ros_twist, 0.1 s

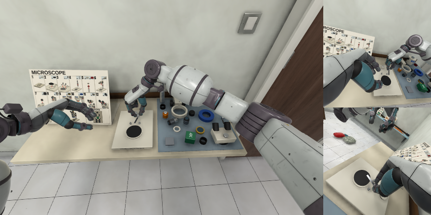R 750 98 835, -3 -2 -100, -18 98 -1, 1, tips 22 41 153, 25 70 155, 9 56 79. L 595 253 960, 11 -70 -70, -99 -15 0, 32, tips 21 -32 153, 33 -84 155, 9 -84 154. Base. Head -3 43. Camera 232 -4 1352, 73 -4 -68, -5 -100 0

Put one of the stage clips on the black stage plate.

right_twist: {linear: {x: -0.017, y: 0.129, z: -0.036}, angular: {x: 0.01, y: 0.06, z: 0.73}}
right_gripper: {position: 0.000}
right_thumb: {thumb_x: 0.000, thumb_y: 0.000, thumb_z: 0.000}
right_index: {index_x: 0.000, index_y: 0.000, index_z: 0.000}
right_middle: {middle_x: 0.000, middle_y: 0.000, middle_z: 0.000}
left_twist: {linear: {x: 0.000, y: 0.000, z: 0.000}, angular: {x: 0.00, y: 0.00, z: 0.00}}
left_gripper: {position: 0.032}
left_thumb: {thumb_x: 0.000, thumb_y: 0.000, thumb_z: 0.000}
left_index: {index_x: 0.000, index_y: 0.000, index_z: 0.000}
left_middle: {middle_x: 0.000, middle_y: 0.000, middle_z: 0.000}
cmd_vel: {linear: {x: 0.000, y: 0.000}, angular: {z: 0.00}}
head: {pan: 0.00, tilt: 0.00}
